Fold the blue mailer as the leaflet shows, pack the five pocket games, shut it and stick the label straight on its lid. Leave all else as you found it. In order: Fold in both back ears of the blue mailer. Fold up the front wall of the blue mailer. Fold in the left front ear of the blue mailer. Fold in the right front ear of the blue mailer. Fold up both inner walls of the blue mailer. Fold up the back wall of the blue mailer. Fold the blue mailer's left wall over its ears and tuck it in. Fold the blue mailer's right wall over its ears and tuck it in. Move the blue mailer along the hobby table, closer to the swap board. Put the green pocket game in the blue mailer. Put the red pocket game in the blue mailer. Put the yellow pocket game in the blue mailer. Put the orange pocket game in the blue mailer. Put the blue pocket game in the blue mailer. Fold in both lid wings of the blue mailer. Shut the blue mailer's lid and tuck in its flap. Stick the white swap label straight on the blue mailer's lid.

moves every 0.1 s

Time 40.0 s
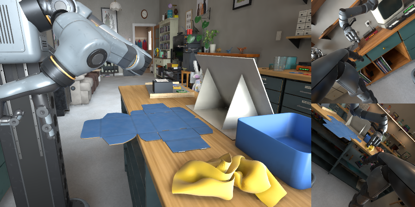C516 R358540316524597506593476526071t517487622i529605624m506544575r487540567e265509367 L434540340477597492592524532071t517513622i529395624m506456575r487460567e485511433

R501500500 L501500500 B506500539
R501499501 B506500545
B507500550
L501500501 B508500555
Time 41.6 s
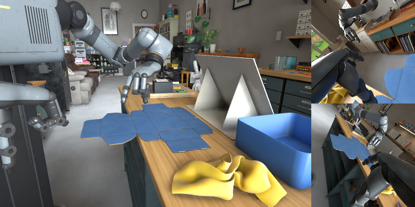C516 R453540333511597522545476586071t517487622i529605624m506544575r487540567e352510298 L488540404490597478539524589071t517513622i529395624m506456575r487460567e453511505

B511501583
B511501582
B511501579
B511501577
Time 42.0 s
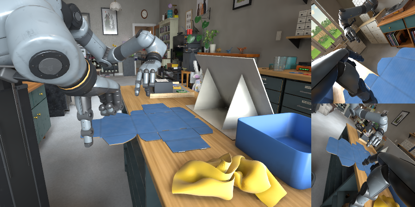C516 R476540352506597524522476594071t517487622i529605624m506544575r487540567e386510294 L491540430496597476516524596071t517513622i529395624m506456575r487460567e433511520

B511501573
B510501570
B509501565
B508501561
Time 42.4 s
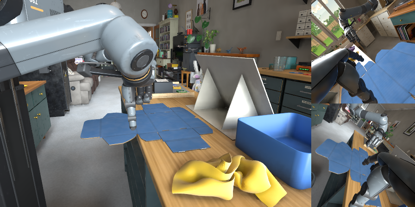C516 R490540371501597524504476597071t517487622i529605624m506544575r487540567e416510297 L490541450500597476497524597071t517513622i529395624m506456575r487460567e413511527

B508501556
B507501550
B506501544
R499500499 L500500499 B505501539
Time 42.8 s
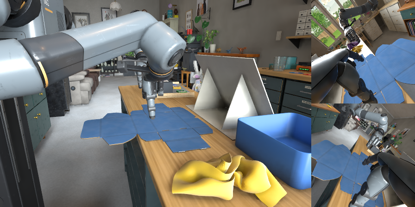C516 R499540390497597524486476596071t517487622i529605624m506544575r487540567e437510304 L485541469505597476479524595071t517513622i529395624m506456575r487460567e398511530

B505501533
B504501526
B503501519
B502501513
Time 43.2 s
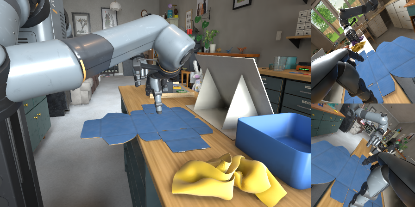C516 R502540400495597524478476594071t517487622i529605624m506544575r487540567e448509308 L482541477507597477472524593071t517513622i529395624m506456575r487460567e390511531

R500499498 L500500499 B501501507
hold
hold
R500500500
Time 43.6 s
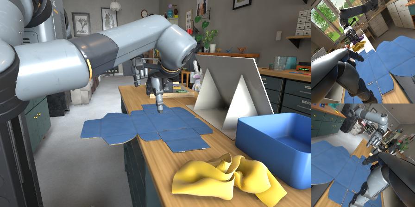C516 R503540401494597524477476594071t517487622i529605624m506544575r487540567e449509309 L481541478507597477470524592071t517513622i529395624m506456575r487460567e389511531

hold
hold
R498511499t500503501i499492502 L499511498t500497501i499508502 B500500500
R496522498t500508502i499486502 L498522495t500492502i499514502
R495527498t500512501i499485498 L498527494t500488501i499515498
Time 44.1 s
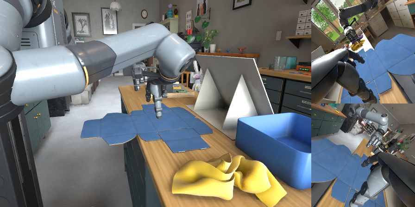C516 R502546400494597524477476594060t517492623i528594625m506544575r487540567e447510309 L481547476507597477471524592061t517508623i528406625m506456575r487460567e388512530

R496527498500501500500t500511501i499489495 L498527495500501500500t500489501i499511495
R496526499t500510498i500490489 L498526495t500490498i500510489
R496526499t500511491i499488486 L498526494t500489491i499512486
R496526498t500512486i499490490 L498526494t500488486i499510490
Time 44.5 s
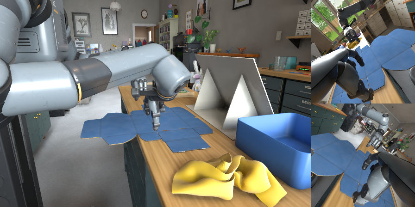C516 R500558400494597524478475594037t517508619i527578612m506544575r487540567e444513310 L480558474507597476471525593037t517492619i527422612m506456575r487460567e387515527

R496524498t500511486i500497495 L498524495t500489486i500503495
R497515499t500506495 L498515497t500494495i500498500
Rt500506500i499493498m500500499r500500498 Lt500494500i499507498m500500498r500500498
Rt500500498i500498499m500499500r500500499 Lt500500498i500502499m500500499r500501500
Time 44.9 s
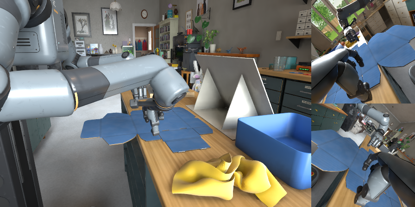C516 R499563399494597524478475594025t517517611i526573609m506544575r487540566e442515310 L480564472507597477471524593025t517483611i526427609m506456574r487460566e387517525

Rt500501499i500497499m500500499 Lt500497497i500503498r500500499
R500501500t500497498i500503501m500500501r500500501 L500501500t500503498i500497501m500500501r500500501
R500510500500501500500t500499500i500499500 L501510499t500500499i500501500
R499519501t500506499i499494498m500500498r500500499 L501519498i500499501
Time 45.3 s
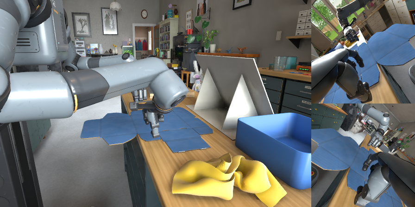C516 R499566399494597524478476595026t517516609i526573609m506544575r487540567e442515311 L480567472507597477471524593026t517484608i526426609m506456575r487460567e387518525

R500521501t501513498i499488496m500500497r500500497 L501520499t500499500
R500517501t500501499i500503501m500500501r500500501 L500517499t500499500
R500513501m500500502r500500502 L500513499i500499500
R499509501r500500502 L500510500
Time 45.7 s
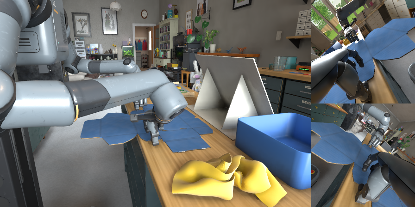C516 R499572400495597524478475594022t517520607i526573609m506544575r487540567e441518313 L480573472507597477471524593025t518482607i527425609m506456575r487460567e387520523

R500505500
Rt500497501
hold
Rt500496501 Lt500502502
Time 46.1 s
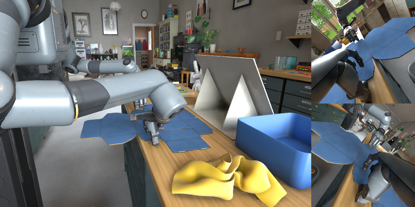C516 R499573400495597523478476595023t517520607i526574609m506544575r487540567e442518313 L480573472507597478471523593024t518481606i527425609m506456575r487460567e388520523

R500504500 L500506499
R499503503t500495501 L501504495t499502502
R498502507 L502503491
R498502509 L503503489
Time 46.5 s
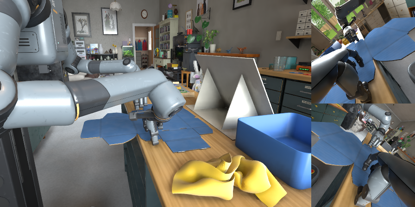C516 R498572401495597523478477595028t517515608i526575609m506544575r487540567e442518313 L480573470507597478471523593026t517483607i527425609m506456575r487460567e388520523

R498502509t500499501 L502502490t500501502
R497497508 L502497491498501500500
R497491507t500503500 L502491492497501500500
R498486506507499502500t500506499 L502486493492500498500t500496499
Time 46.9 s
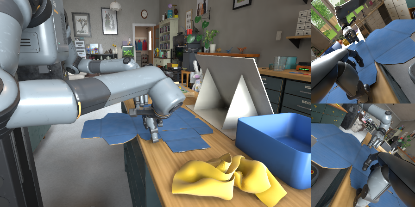C516 R498570403495597523479476595032t518511610i526575609m506544575r487540567e442518313 L481570469507597477471524593031t517488611i527425609m506456575r487460567e389520523

R497483506513499503500t500508497 L500483492487500496500t500494498
R496483509516500504500t500509497 L500483490485501495500t500492497
R495483512517500504500t500510496 L502484487484501495500t501490496
R494486516516499504500t500511496 L504485483484501496500t502489496
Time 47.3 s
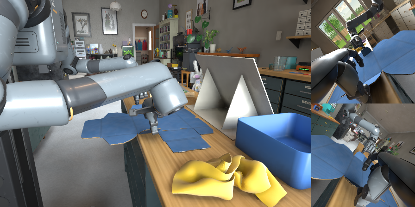C516 R498561405492590543480456588027t517516607i526575609m506544575r487540567e439519314 L482561467514590459474543586030t516487608i527425609m506456575r487460567e386521521

R494491519514499504500t501510497 L504489480485501497500t502489497
R494496521512500504500 L505495477487501498500t502492498
R494498520511500504500 L505499477489500498500
R493503520509500503500t501497502 L504504477491500498500
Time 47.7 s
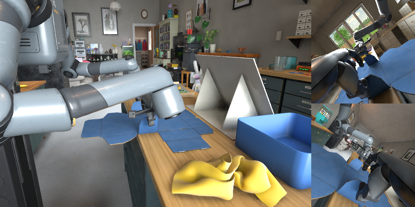C516 R495558414487581557482442579019t518524605i526575609m506544575r487540567e437524318 L484558458516582445476558578019t518476605i527425609m506456575r487460567e387525517

R494505521506500501500t501496502 L505506479493500498500t501503502
R494507519504500501500t500496502 L505507481495500498500t500503502
R495509517503500501500t500496502 L504509483t500504502
R497511514503500500500t500496502 L503511486498499499500t499504501
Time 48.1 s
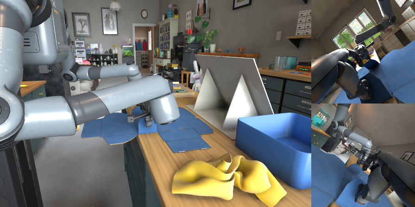C516 R493561422486578561483437576023t518520607i526575609m506544575r487540567e437528323 L486561450518578440478563574022t518479607i527425609m506456575r487460567e389529512

R497512511502500500500 L503512489498499499500t499504501
R497511509t500497501 L502512492t499504501
R498511507 L502511493
R499509504 L501509495
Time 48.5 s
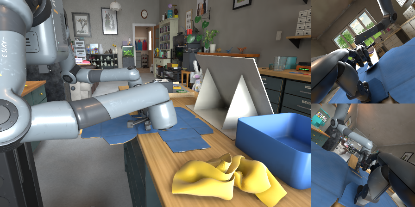C516 R492565425486577562482436575026t518516608i526575609m506544575r487540567e437530326 L487566446519577439477564573026t517483608i527425609m506456575r487460567e390531509

R500508502t499500500 L501508498
R500507502 L501508498
R500507502501500501500
Lt501501500
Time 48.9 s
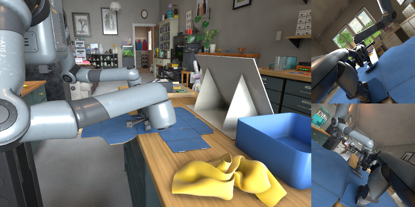C516 R492566425487578561482437576026t517517608i526575609m506544575r487540567e437530326 L486566446519578440477563575026t517483608i527425609m506456575r487460567e390531509

hold
R501504502t501500500 L501505499
R501494500501500501500 L501495500499501501500
R502481498498500500500 L500482502501501501500t501500500
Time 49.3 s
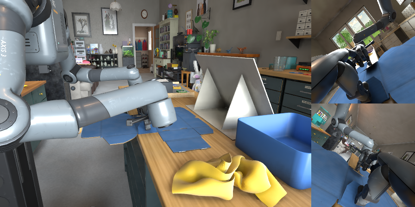C516 R492564425486579560483438577026t517517608i526575609m506544575r487540567e437530325 L487564446518579441477561576027t517483608i527425609m506456575r487460567e390531510

R502468496495500499500 L499468505504500501500t501500500
R502464494493501499500 L497464506506500502500
R508474498492506501500 L493475502505500502500
R515487503492511504500 L491491497t500499500
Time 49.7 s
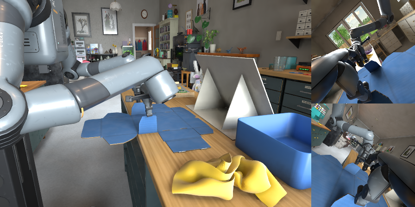C516 R495552424489585552488447584026t518517608i526575609m506544575r487540567e440525320 L485553448516584448476555580026t518483608i527425609m506456575r487460567e390527516

R519493506492514505500 L490498496501500500500
R520493506492515505500 L489498496501500500500
R518493506491515505500 L488498496502500501500
R518493506491515504500 L488499496
